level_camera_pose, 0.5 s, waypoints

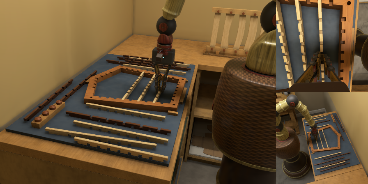R 123 490 1103, -1 100 0, 96 1 -27, 9. Base. Camera 537, 2 42 91, 100 -4 0
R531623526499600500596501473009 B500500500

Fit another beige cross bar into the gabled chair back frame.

R531622526499600500596501473019
